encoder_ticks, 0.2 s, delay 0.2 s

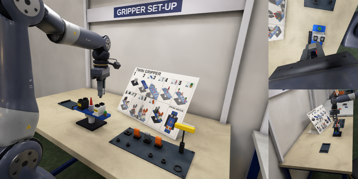R joints -10 14 82 0 84 76, 445 65 170, 0 -1 -100, -91 -41 0, 22. Torso joints 406. Base. Camera -42 -423 373, 82 51 -26, 54 -84 5
1938,2210,2984,2045,3000,2910,22,406,0,0,2048

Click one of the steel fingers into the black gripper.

1818,2243,2939,2051,3013,2486,0,406,0,0,2048
